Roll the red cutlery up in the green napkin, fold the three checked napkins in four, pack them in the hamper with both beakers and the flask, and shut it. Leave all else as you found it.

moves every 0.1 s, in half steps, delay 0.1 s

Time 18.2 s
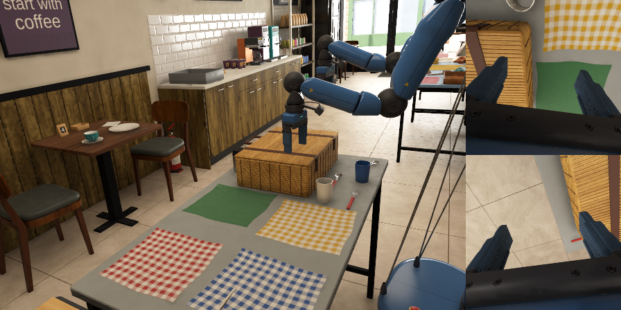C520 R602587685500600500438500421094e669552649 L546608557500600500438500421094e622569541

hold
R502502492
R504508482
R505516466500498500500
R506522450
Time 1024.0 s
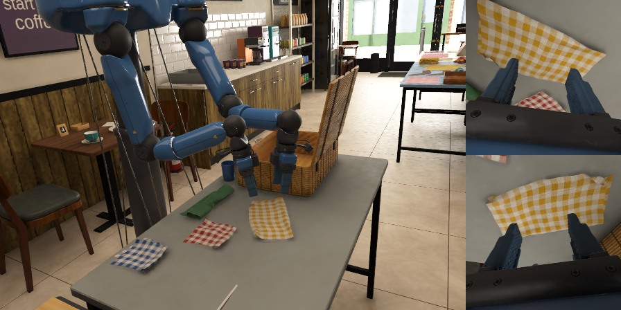C520 R506633527520598499501501600065e418594543 L529633529483599497518500402067e490575595

R507500506500506500500 L506498493500530502500
R505500503500504500500 L503498495500524502500
R503498503500504500500 L501498496500518502500
L500498500500510500500
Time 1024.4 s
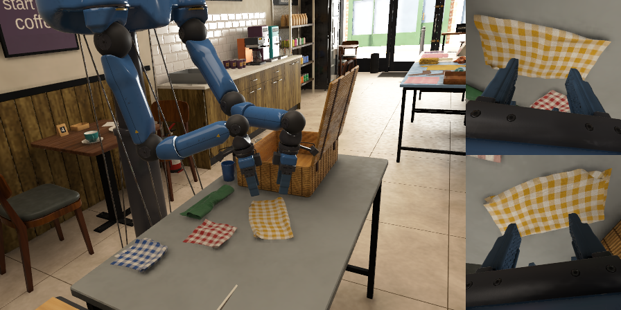C520 R508633528519598499505500600068e420594543 L530633528481598501498500400067e493571591

L500498500
hold
hold
R500504500 L500504500
R500518500e500518500 L500518500e502518500
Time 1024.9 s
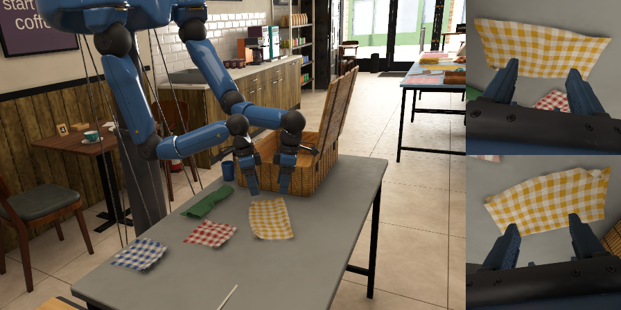C520 R508633529520598498506500600068e420594543 L530633528481598501495500400067e493570591

R500534500e500536500 L500534500e502536500
R498546500e500544500 L500546502e500544502
R500548500e498542500 L502548500e502540500
R500546500e500540500 L500546500e502540500
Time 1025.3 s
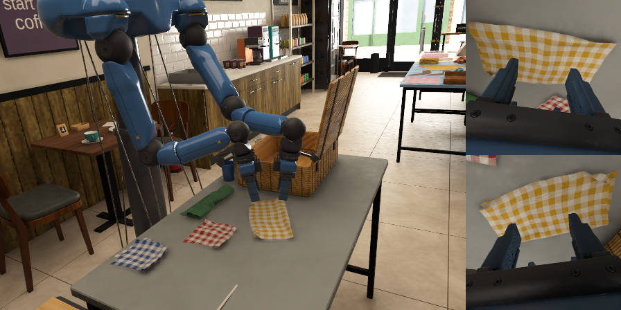C520 R508642529519598498506500600068e419602543 L530642528481598501495500400067e493579591

R500536500e502540500 L500534500e500540500
R500520500e502534498 L498520500e500536502
L500506500
hold
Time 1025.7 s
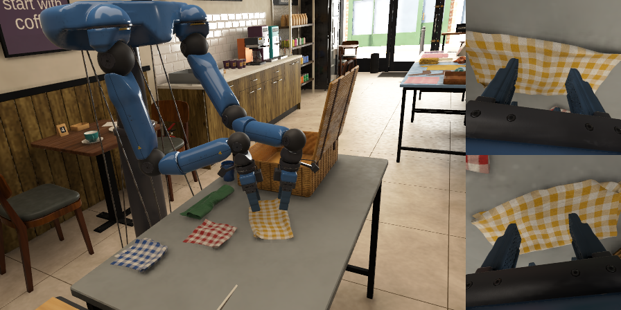C520 R508648529519598498506500600068e420608543 L530648528481598501495500400067e493585591

hold
hold
hold
R502510500 L498510500500500502500
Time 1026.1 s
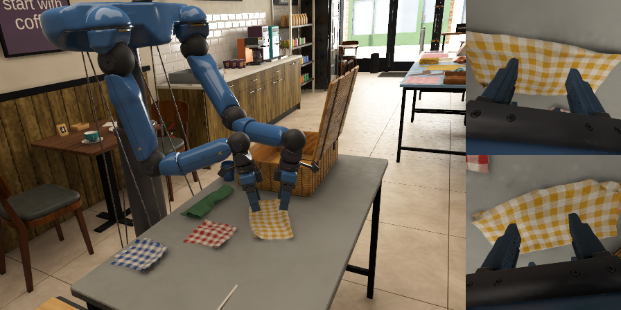C520 R508648529519598498506500600068e420609543 L530648528481598501495500400067e493585591

R506520501 L498520502
R507526504500500498500 L500526502
R509528504 L500530502500502502500
R508528502500502498500 L498530502
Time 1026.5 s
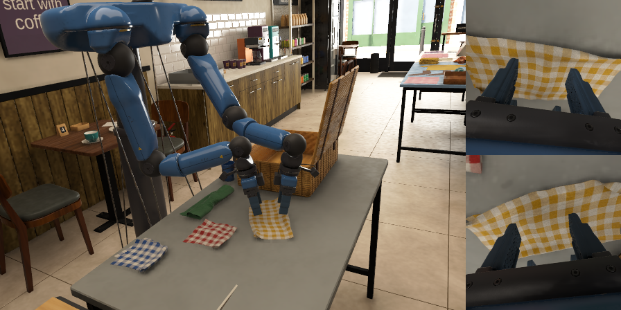C520 R509653529520598499506500600068e420609543 L530653528480598501494500400067e493585591

R506526501 L498526502
R502522502 L498520500
R500516500 L500514500
R498512500 L500512500
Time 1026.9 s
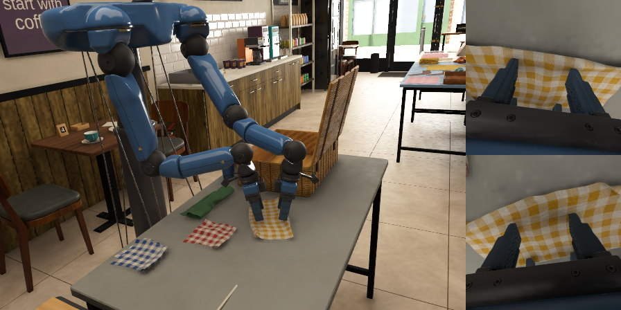C520 R510658529521598499507500600068e420609544 L530658528480598501494500400067e494584590

R500512500 L500512500
R500512500 L500512500
R500510500 L500510500
hold
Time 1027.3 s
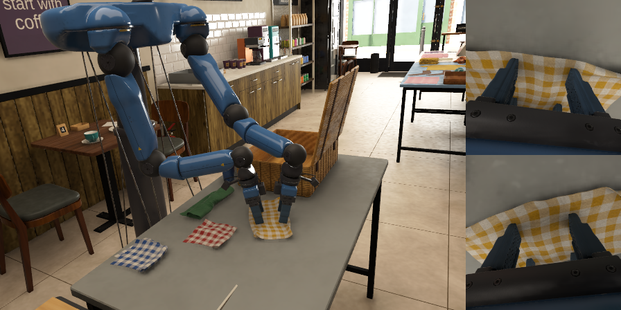C520 R510661529521598499507500600068e419609544 L530661528480598501494500400067e495583589

hold
hold
R500506500500500500493 L500504500500500502494
hold
hold
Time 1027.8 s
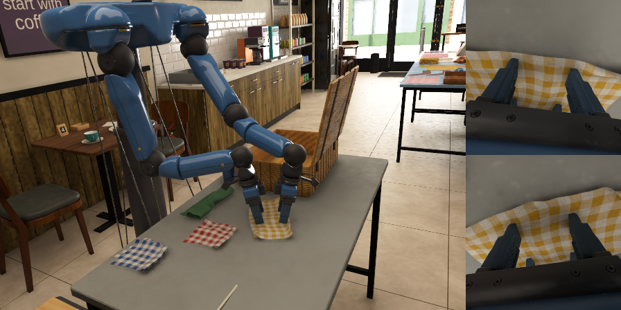C520 R510661529521598499507500600068e419609544 L530661528480598501494500400067e495583589

R500506500500500500504
R500506500500500500497
hold
R500506500500500500492 L500504502500500500493
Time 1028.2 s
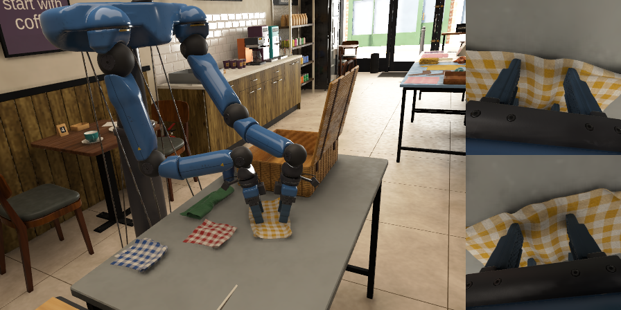C520 R510661529521598499507500600062e419609544 L530661528479598501494500400061e495582589

hold
hold
hold
R500506500500500500492 L500504500502500500492
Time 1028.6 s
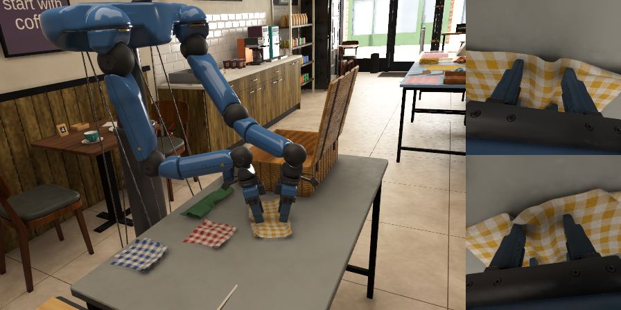C520 R510661529521598499507500600054e419609544 L530661528480598501494500400054e495583589

hold
hold
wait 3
R500506500500500502490 L498504502500500502490
R500506500500500502490 L498504502500500502490
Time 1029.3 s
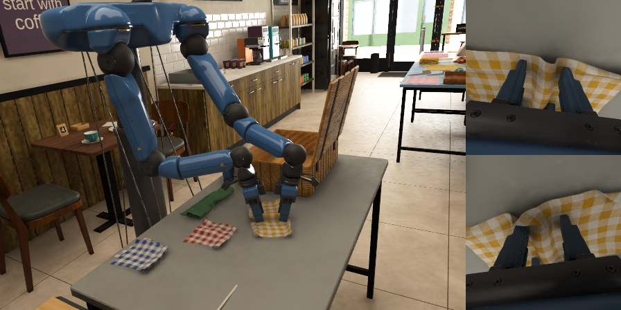C520 R510661529522598499507500600046e419609544 L530661528480598501494500400046e495582588

R500506500500500500490 L500504500500500500490
hold
R498506498500500500490
R498506498500500500494 L500504502500500500493
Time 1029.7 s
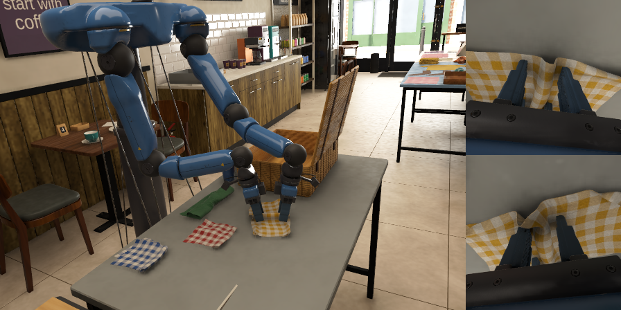C520 R510661529521598499507500600036e419609544 L530661528480598501494500400037e495582589

hold
hold
hold
hold
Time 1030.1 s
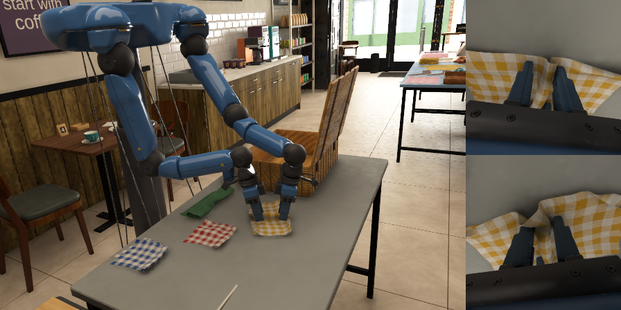C520 R510661529522598499507500600030e419609544 L530661528480598501494500400030e495583589

hold
hold
hold
hold
R500506500
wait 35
R500506500500500500490 L498504500502500502490
R500506500500500500490 L498504500502500502490
R500506500500500502490 L500504502500500500490
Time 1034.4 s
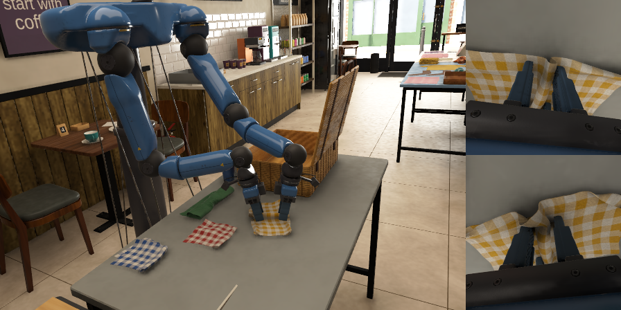C520 R510661529522598499506500600030e419609544 L530661528479598501494500400030e495582589

hold
R500506500500500500490 L500504502500498500495
hold
R498506500500500500497
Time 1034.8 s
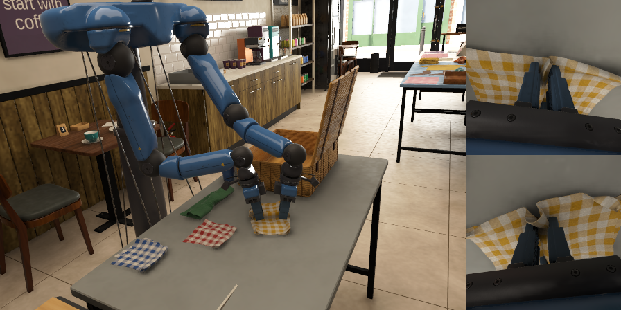C520 R510661529521598498506500600017e420609544 L530661528480598501494500400015e495583589

hold
hold
hold
R498506500500500500493 L498504500502500502492
R498506500500500500493 L498504500502500502492
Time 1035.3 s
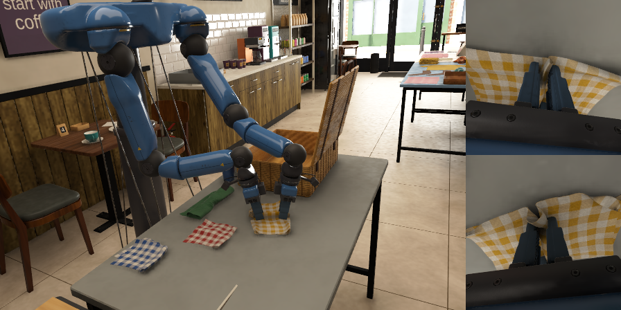C520 R510661529522598498506500600011e419609544 L530661528480598501494500400015e495583589

R498506498500500502494 L500504502500500500492
R498506498500500502494
R500506500500500500495 L500506500500500500495
R500506500500500500495 L500504500
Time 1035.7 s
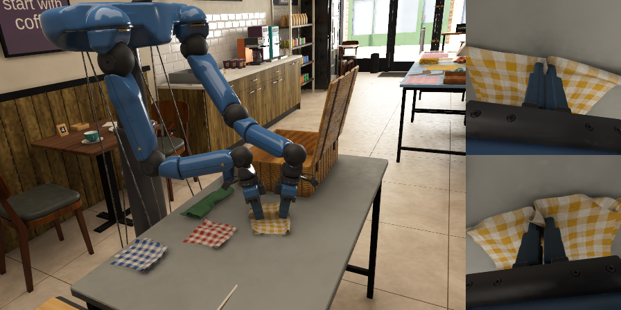C520 R510661529521598498506500600009e419609544 L530661528480598501494500400005e495583589

R498506500500500502495
hold
hold
hold
hold
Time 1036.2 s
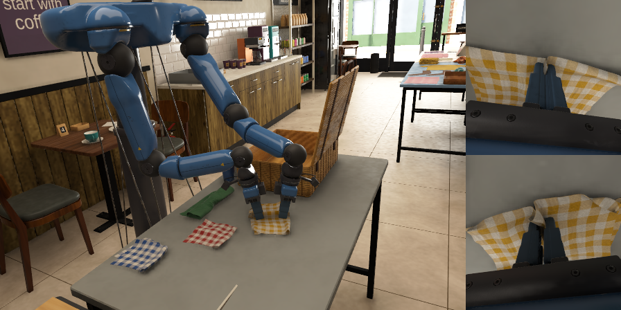C520 R510661529521598498506501600009e419609544 L530661528480598501494500400003e495583589

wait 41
R500502500 L500500502
R500490500e498484500 L500488502e500484500
R500472500e498466500 L500470500e502462498
R498456500e498456500 L500454498e500454498
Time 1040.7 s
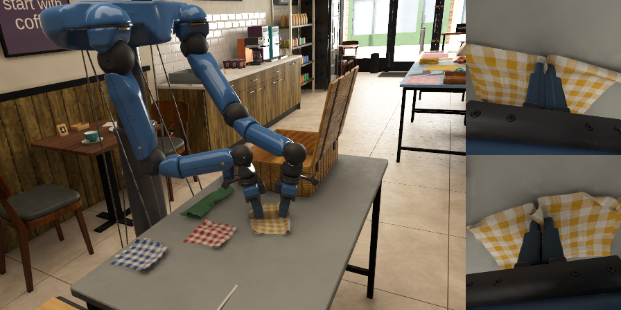C520 R511658529521598498506501600006e419605544 L530658528479598501494500400003e495579589

R498446500e500458500 L498446502e498460502
R500450500e500458500 L498450502e498460502
R500454500e500458500 L498456500e500458500
R500460500e498460500 L500460500e500458498
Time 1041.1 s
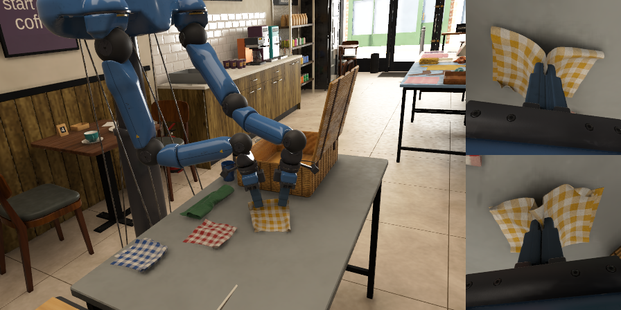C520 R510648529521598498506501600006e419598544 L530648528480598501494500400003e495572589

R500462500e498460500 L500460500e502458500
R500466502e498460500 L500464500e502456498
R500474502e498462500 L500474500e505456495
hold
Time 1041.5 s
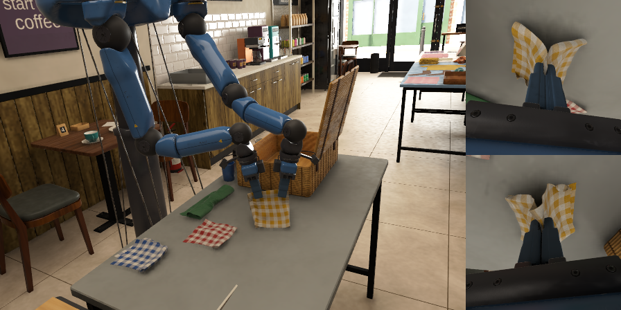C520 R510640529521598498506501600006e419589544 L530639528480598501494500400003e495563589

hold
hold
hold
hold
